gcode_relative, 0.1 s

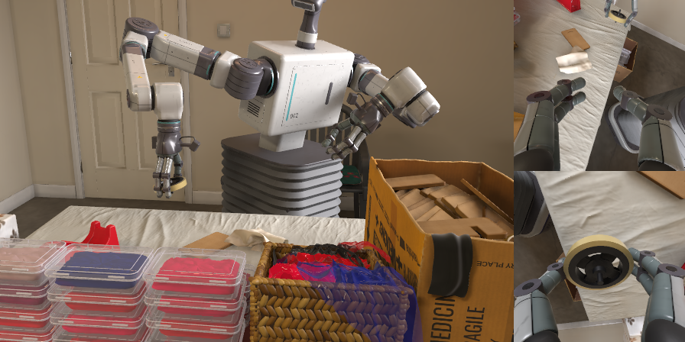R 212 -593 101, 1 -2 -100, 63 -78 2, 79, tips 0 -50 146, 12 46 147, -12 47 147. L 486 -281 215, -46 -59 -66, -87 46 19, 40, tips 0 29 145, 12 -28 146, -12 -28 146. Camera 1310 -1188 504, -75 60 -28, 63 78 1

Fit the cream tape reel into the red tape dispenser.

T1 G91 G1 X15.5 Y13.9 Z7.9 A1.5 B-2.2 C-0.9 S64.8
T2 G91 G1 X4.1 Y-0.8 Z1.7 A1.6 B1.8 C3.3 S40.0
